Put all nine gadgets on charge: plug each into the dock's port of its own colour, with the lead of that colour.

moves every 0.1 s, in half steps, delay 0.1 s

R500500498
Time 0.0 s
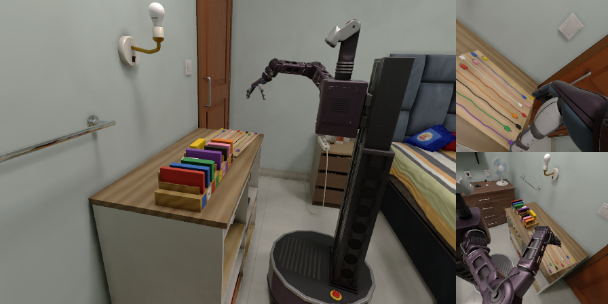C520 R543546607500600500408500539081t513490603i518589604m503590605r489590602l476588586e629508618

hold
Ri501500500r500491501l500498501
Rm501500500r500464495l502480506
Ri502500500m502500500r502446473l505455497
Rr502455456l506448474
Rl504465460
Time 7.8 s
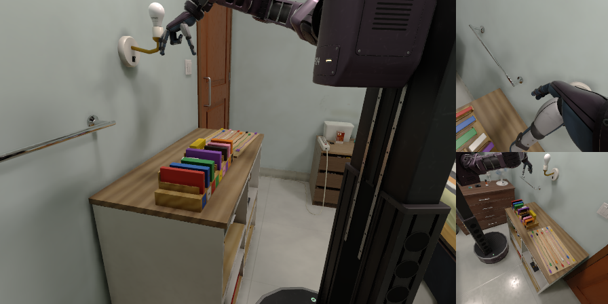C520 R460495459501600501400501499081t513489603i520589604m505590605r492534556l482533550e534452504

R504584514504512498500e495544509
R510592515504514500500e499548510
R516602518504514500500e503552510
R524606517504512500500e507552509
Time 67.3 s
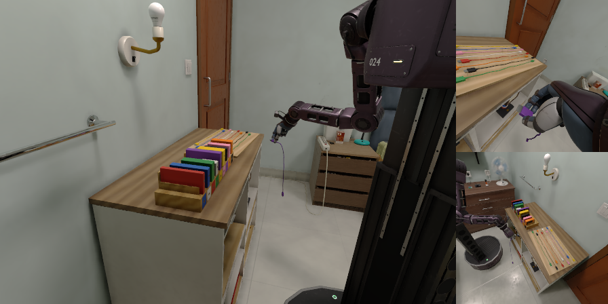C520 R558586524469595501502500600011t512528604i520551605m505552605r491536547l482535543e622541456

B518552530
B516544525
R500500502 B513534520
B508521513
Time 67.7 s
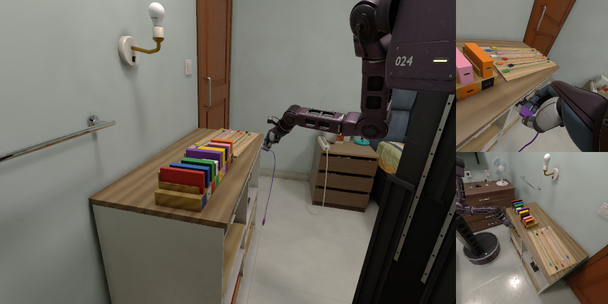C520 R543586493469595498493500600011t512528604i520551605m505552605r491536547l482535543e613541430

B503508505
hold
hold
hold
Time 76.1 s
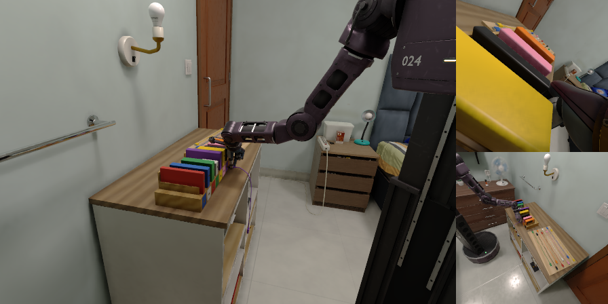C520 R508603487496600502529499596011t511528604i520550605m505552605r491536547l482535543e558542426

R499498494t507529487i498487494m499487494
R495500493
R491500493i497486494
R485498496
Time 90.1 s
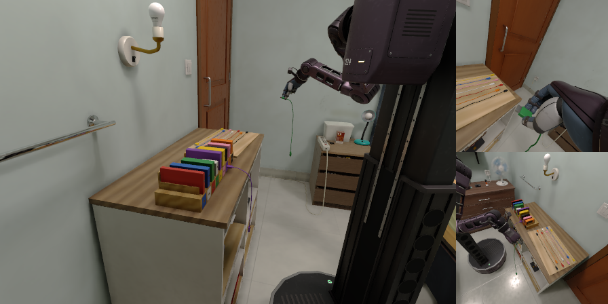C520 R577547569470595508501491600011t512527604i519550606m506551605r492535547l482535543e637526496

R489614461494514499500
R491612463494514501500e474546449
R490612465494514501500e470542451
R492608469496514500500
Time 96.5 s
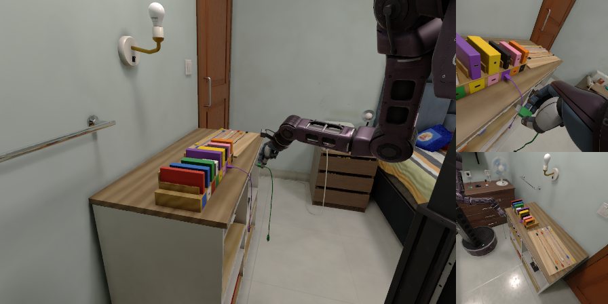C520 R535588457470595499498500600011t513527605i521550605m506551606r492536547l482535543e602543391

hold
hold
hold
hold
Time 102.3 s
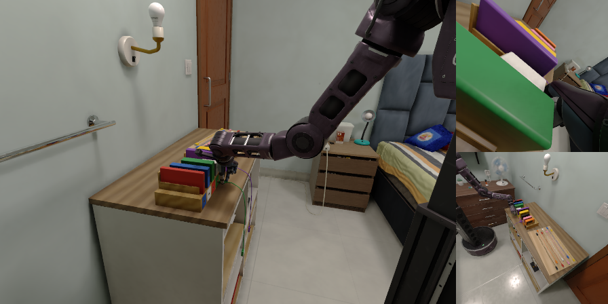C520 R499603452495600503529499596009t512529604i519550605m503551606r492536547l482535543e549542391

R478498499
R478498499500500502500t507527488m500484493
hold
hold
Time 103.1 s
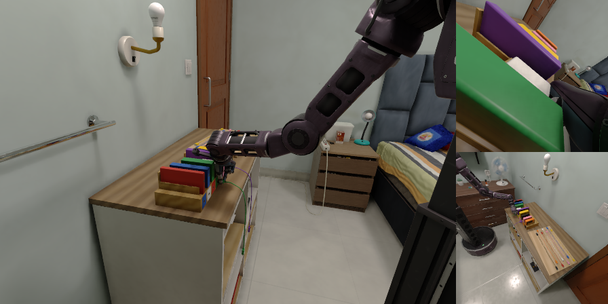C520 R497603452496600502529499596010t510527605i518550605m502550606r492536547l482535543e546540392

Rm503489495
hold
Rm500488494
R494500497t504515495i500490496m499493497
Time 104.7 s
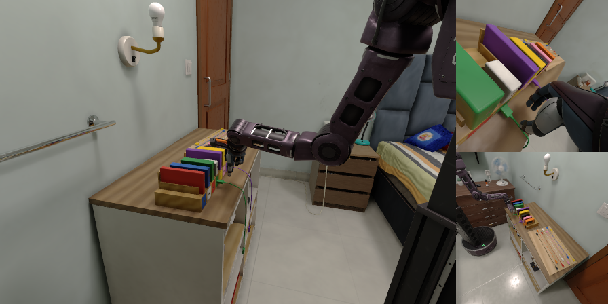C520 R506593451490599500503500600026t513520605i520558606m505559606r492534554l482533549e568546391

R540470499499464508500
R540472499499464508500
R538472499499464506500
R528476499498472504500
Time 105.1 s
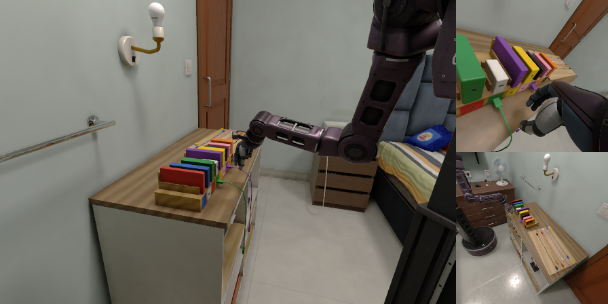C520 R514586451485599496476500597026t513520605i520558606m505559606r492534555l482533550e585545395

R512488499
hold
R498500498
hold
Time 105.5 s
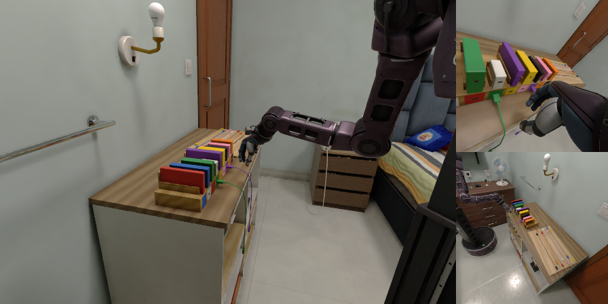C520 R518583451484598493464500593026t513520605i520558606m505559606r492534555l482533550e592543398

B499498499
B498493498
B496486496
B494478494
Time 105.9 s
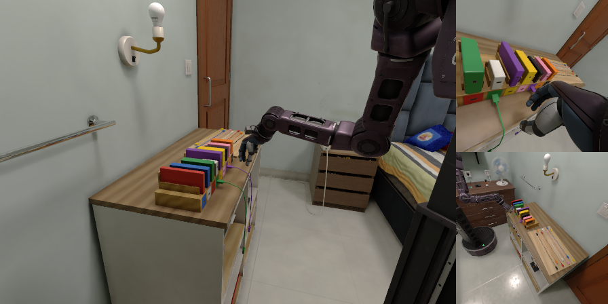C520 R518583453484598494465500594026t513520605i520558606m505559606r492534555l482533550e593543399

B491471491
B489465489
B488460488
B486454487
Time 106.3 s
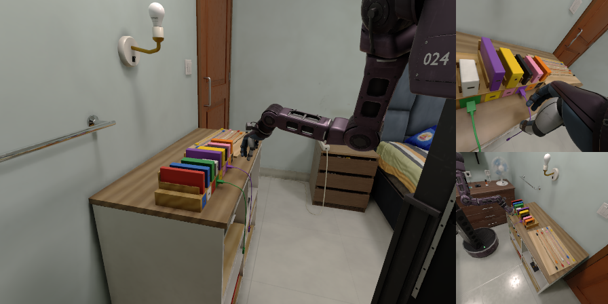C520 R522583470484598494467500595026t513520605i520558606m505559606r492534555l482533550e595543417

B485450485
B483446484
B482443483
B482442482
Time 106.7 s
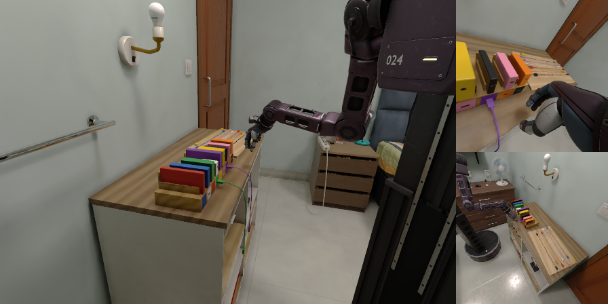C520 R527583494483598495471500596026t513520605i520558606m505559606r492534555l482533550e597543435

B482442482
B482442483
B482442483
B483445483
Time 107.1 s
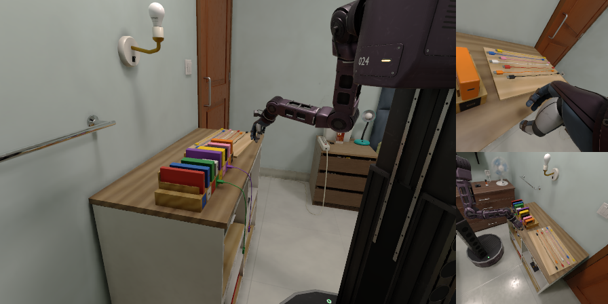C520 R536583525483598495476500597026t513520605i520558606m505559606r492534555l482533550e603543462

B484448484
B485451485
B486456487
B488461489
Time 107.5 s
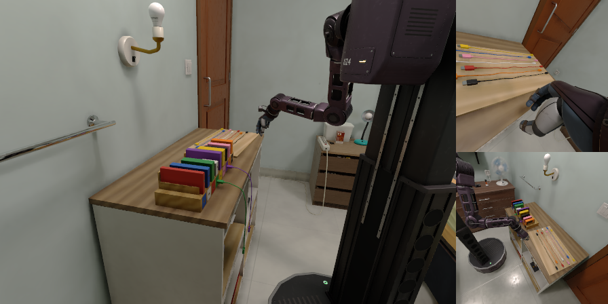C520 R546583552483598496481501598026t513520605i520558606m505559606r492534555l482533550e609543486

B490467490
B492474492
B494481494
B497488496
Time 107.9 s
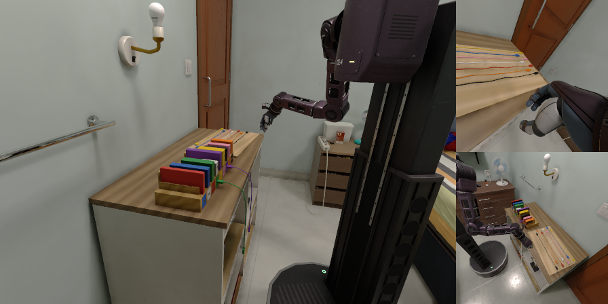C520 R553583570483598497484501599026t513520605i520558606m505559606r492534555l482533550e614543501

hold
hold
hold
hold
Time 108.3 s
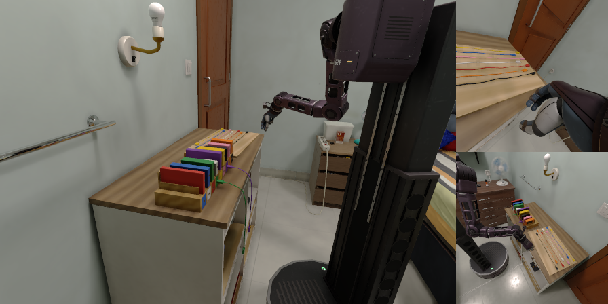C520 R554583573483598497485500599026t513520605i520558606m505559606r492534555l482533550e615543505

hold
R498500500
R487500495500496500500
R458502487500486502500
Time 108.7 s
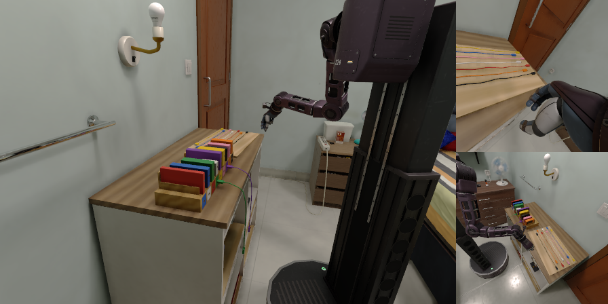C520 R554583573483598497485501599026t513520605i520558606m505559606r492534555l482533550e615543505

R420506475498470504500e477494529
R389510465498456504500e467488546
R371512451498448504500e458484553
R366512440500440504500e449478559
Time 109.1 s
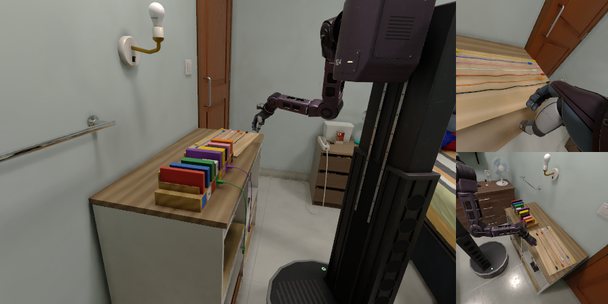C520 R538585568482598492465501594026t513520605i520558606m505559606r492534555l482533550e610542510

R373514435504436502500e445470565
R394516440506438499500e444462567
R420518453507442495500e445456563
R444520471511448493500e449452559
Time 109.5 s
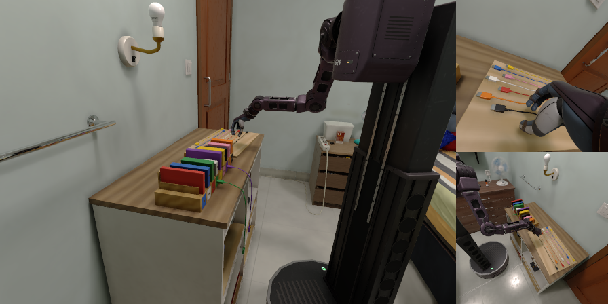C520 R512588556486598487428499569026t513520605i520558606m505559606r492534555l482533550e599536523

R467518490513458492500e458452553
R485514506513468490500e465454547
R498510516511476493500e474460535
R502506520509484495500e481468524
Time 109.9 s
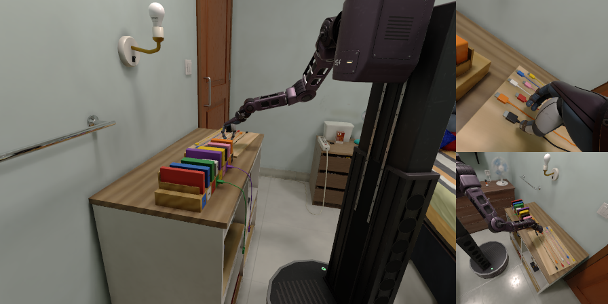C520 R504593553496600493410499543026t513520605i520558606m505559606r492534555l482533550e589526534

R504502514507492495500e488480514
hold
hold
hold
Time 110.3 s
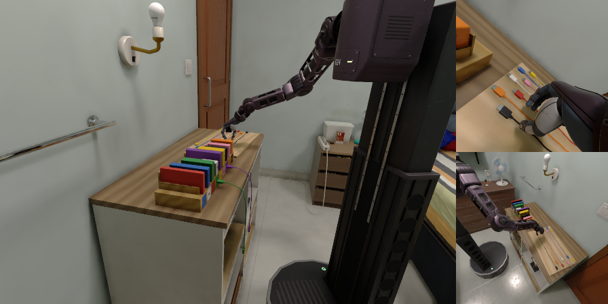C520 R504594557500600499407500536026t513520605i520558606m505559606r492534555l482533550e586522538

hold
hold
R502500496
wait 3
R491528475496500502500t500501500i500499500m500499500
R485556456492502503500
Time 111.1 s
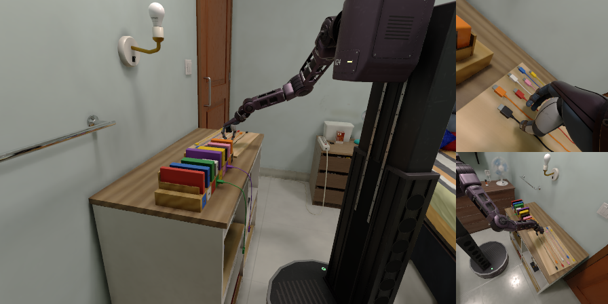C520 R505594556500600498407500536026t513520605i520558606m505559606r492534555l482533550e587522538

R488548465
R496530486
R502516498
R502510500
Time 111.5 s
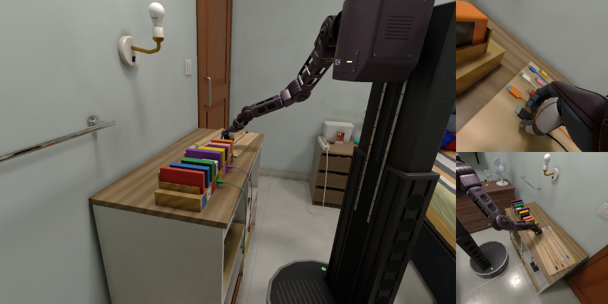C520 R502603550499600495407501536024t513521605i520557606m505558606r492534555l482533550e583528532

R500504498
R500502498
hold
hold
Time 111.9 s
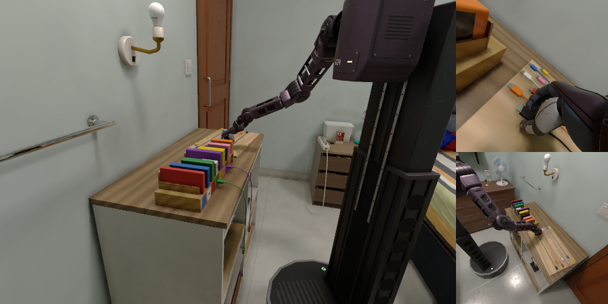C520 R502605550498600495407500536024t513521605i520557606m505557605r492534555l482533550e582528531

R500500498t500506500i500494500m500495500
R498500498
Rt500506500i500494500m500495500
Rt500506500i500494500m500494500
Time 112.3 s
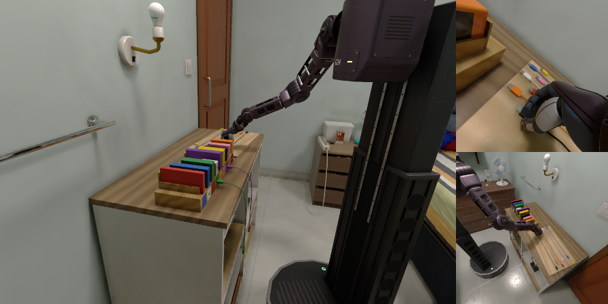C520 R502605550498600495407500536016t513525605i520553606m505555605r492534555l482533550e582528531

Rt500501500i500498500
Rm500494499
Rt500506499i499495499m500498499
Rt501512497i499493498m500496498r500500499l501500499
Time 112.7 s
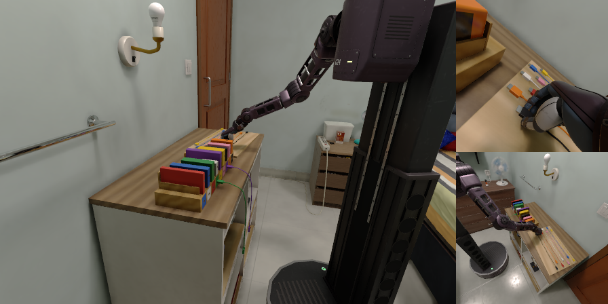C520 R502605551498600495407500536014t512525605i520551606m506552606r492534555l482533550e581528531

Rt501517494i499491497m499495497r500500498l501500498
Rt502518494i498491497m499493497
R502498498t502519493i498490496m499492497r500500498l501500498
R502488498t503522491i497487495m500490496r500500498l501500498
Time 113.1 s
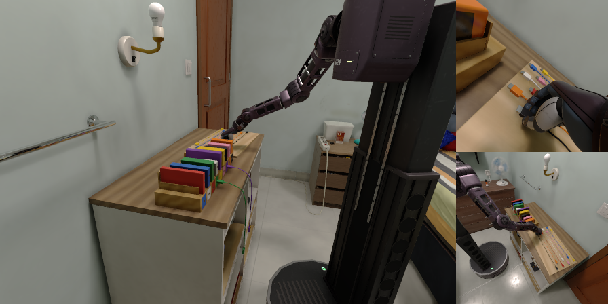C520 R502605550498600495407500536011t512527605i520550606m505552605r492534553l483533548e581528531

R502470502500502502500t503523491r500500498
R505442509501506506500r500500498l500500498
R510418519504512514500r500500498l500500498
R518402530507520521500
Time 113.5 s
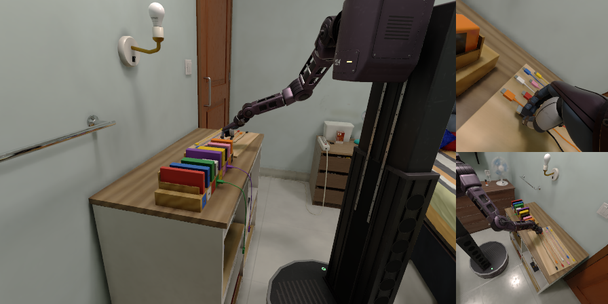C520 R503596552495600496408497540011t512528605i520550606m506551605r492534551l483533546e586526533

R521392538507526527500r500500498
R523390543510528531500
R524388547510530531500
R524392547510530531500t504523491r499501498l500501499
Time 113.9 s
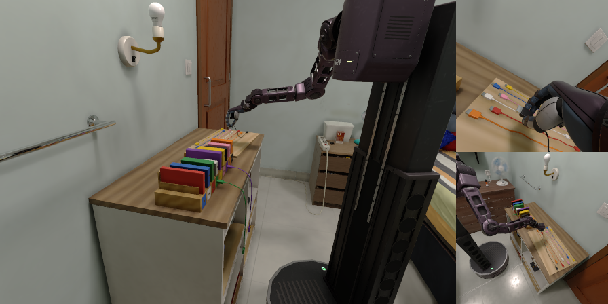C520 R507573561475597504420477555011t512528605i520550606m506551605r492534549l483533544e601524535

R524392547510530531500
R524394551510530531500
R525394555510530531500
R525398557510530529500
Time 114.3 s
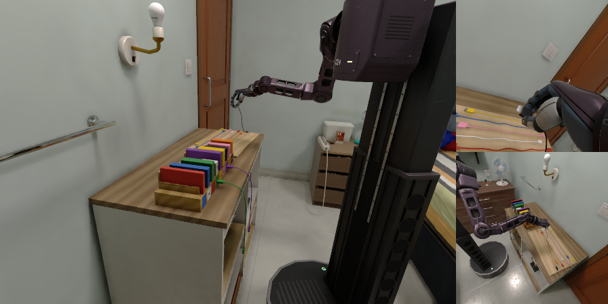C520 R512549573456588518441457568011t512528605i520550606m506551605r491535548l482534543e609527531

R527400559507528527500r500501499l500501500
R537404556505526524500
R549408553502524520500e509490509
R564416547500522514500e522482513
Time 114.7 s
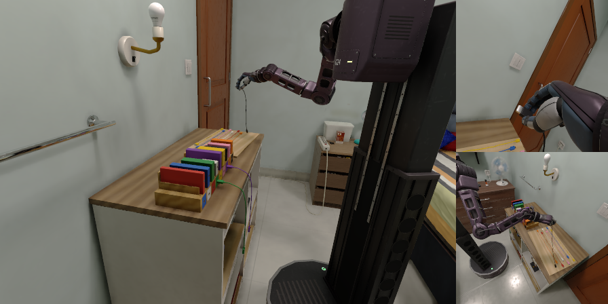C520 R519528586445577532466445576011t512528605i520550606m506551605r491536547l482534543e609529529

R579424541495520511500e533478510
R594444527489518505500e547480502
R604464514484516500500e556480495
R609482503477514495500e563476490
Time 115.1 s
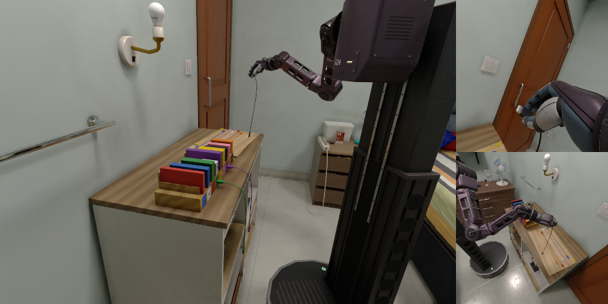C520 R537513594445576535480448583011t512528605i520550606m506551605r491536547l482535543e617525530

R608492495473512491500e567470488
R603502489470510486500
R595512486468508484500
R581538484468508486500
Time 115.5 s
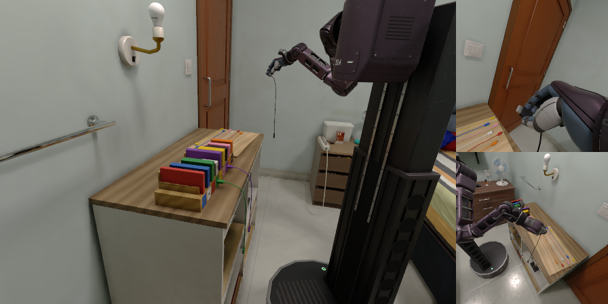C520 R561512593454586523485467593011t512528605i520550606m506551605r491536547l482535543e631519528

R564564482470508486500
R542590479474508487500
R519608476478510489500
R503616473483512492500
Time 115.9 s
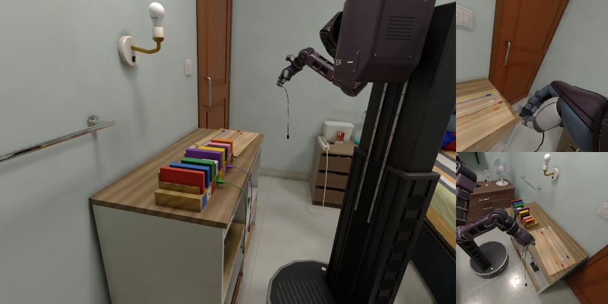C520 R574528589463593506489489599011t512528605i520550606m506551605r491536547l482535543e638518522

R492618471487512494500
R490620467491514495500e482546454
R490616465494514497500
R492616465496514498500
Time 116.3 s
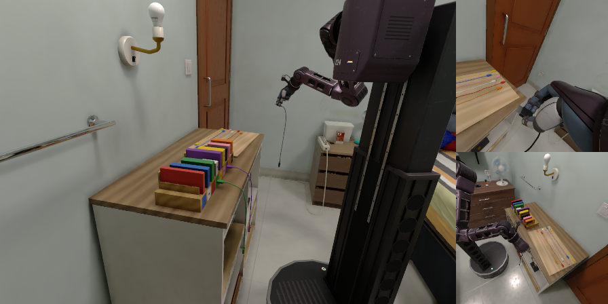C520 R573554583467594502498498600011t512528605i520550606m506551605r491536547l482535543e635528513

R492616467498514498500
R490610469500516498500
R491598473500516496500
R493570479500514496500
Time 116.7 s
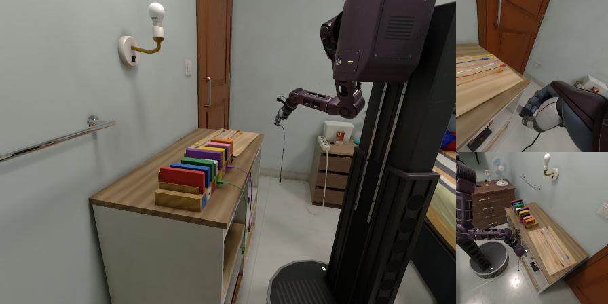C520 R571579576468595503509500600011t512528605i520550606m506551605r491536547l482535543e628539500

R496542486498514498500
R499520492
hold
hold
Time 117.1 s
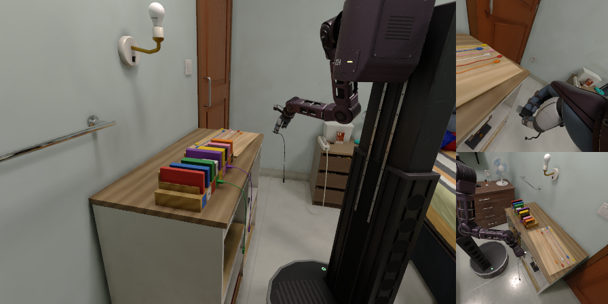C520 R571587574470595505517501599011t512528605i520550606m506551605r491536547l482535543e622543495

hold
Rt504523491m498490495r500501500l500501499
hold
R496498500
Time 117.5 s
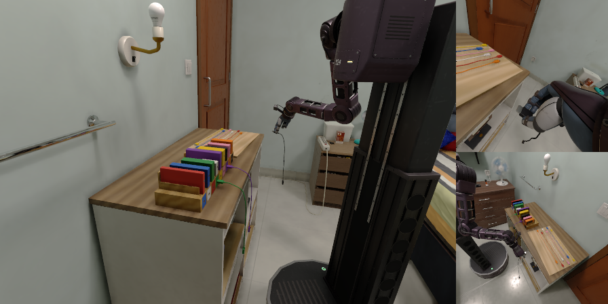C520 R571587574470595505517501599011t512527605i520550606m505551605r491536547l482535543e622543495

hold
hold
hold
Rm500491496
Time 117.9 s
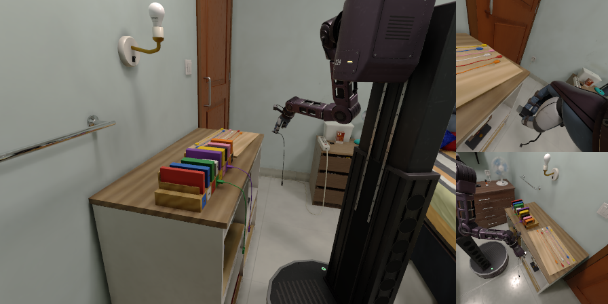C520 R571587574470595505517501599010t513527605i520550606m504551605r492536547l482535542e622543495

hold
hold
B500505503
B501517511
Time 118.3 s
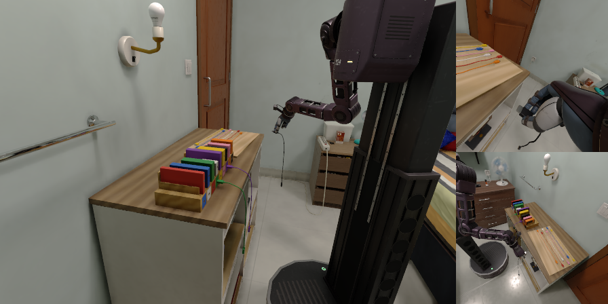C520 R571587574470595504517501599011t513527605i520550606m504551605r492536547l482535542e622543495

B502531521
R499494488502502500500 B502544529
R499494490 B502553534
B501558537
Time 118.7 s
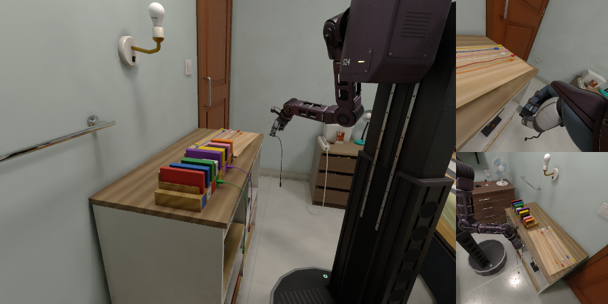C520 R562587556469595503511501599011t513527605i520550606m504551605r492536547l482535542e619543482

B501559539
Rt502523491 B501555536
B502547531
B502536524
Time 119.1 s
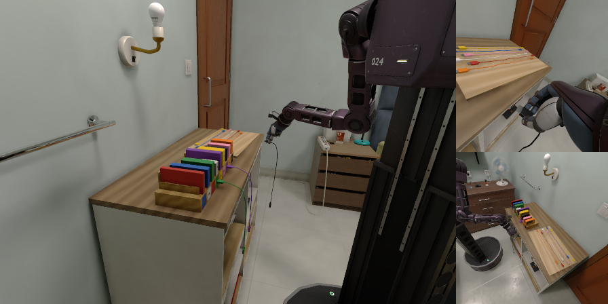C520 R552587524469595500500500600010t512527605i520550606m504551605r492536547l482535542e617543458

B501523516
hold
hold
hold
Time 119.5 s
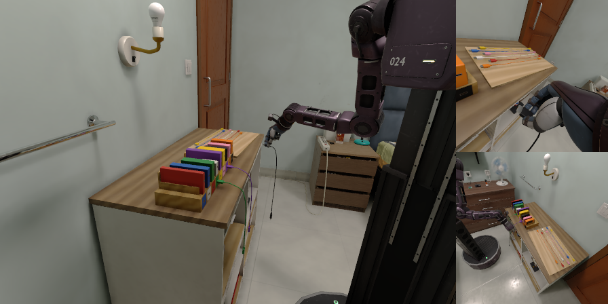C520 R549587514469595498496500600010t512527605i520550606m504551605r492536547l482535542e616543447

hold
hold
hold
hold
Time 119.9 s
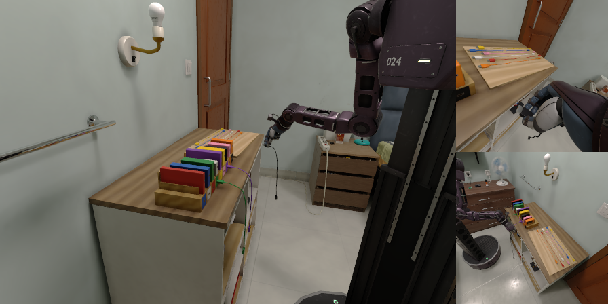C520 R549587514469595498496500600010t512527605i520550606m504551605r492536547l482535542e616543448

hold
hold
hold
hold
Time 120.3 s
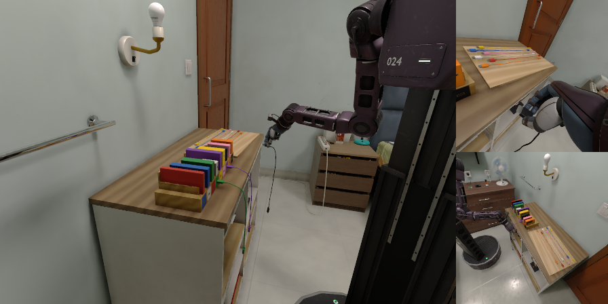C520 R549587514469595498496501600010t512527605i520550606m504551605r492536547l482535542e616543448

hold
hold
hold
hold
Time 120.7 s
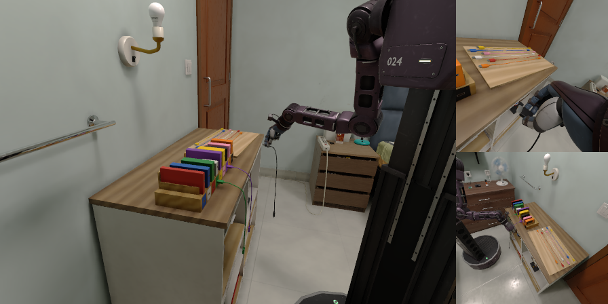C520 R549587514469595498496501600010t512527605i520550606m504551605r492536547l482535542e616543447

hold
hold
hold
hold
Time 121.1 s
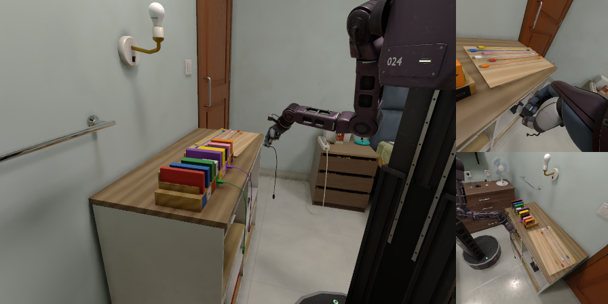C520 R549587514469595498496501600010t512527605i520550606m504551605r492536547l482535542e616543447

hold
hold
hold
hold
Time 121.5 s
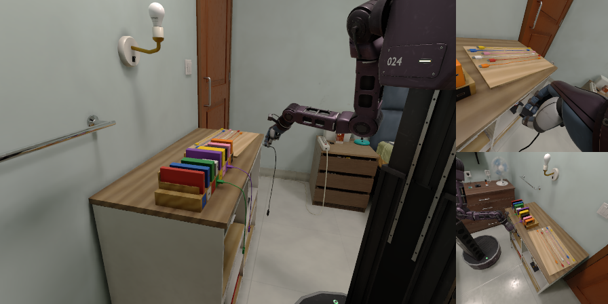C520 R549587514469595498496501600010t512527605i520550606m504551605r492536547l482535542e616543448

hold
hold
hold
Rm501492497
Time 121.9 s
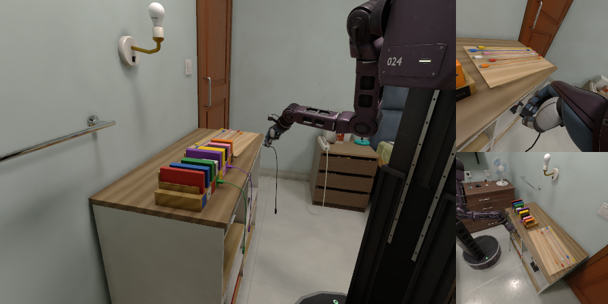C520 R549587514469595498496501600010t512527605i520550606m504551605r492536547l482535542e616543448

hold
hold
Rm499490496
hold
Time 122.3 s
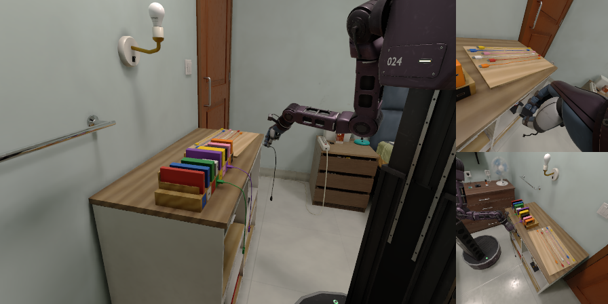C520 R549587514469595498496501600011t511528605i520550606m506552606r492536547l482535542e616543448

hold
hold
hold
hold
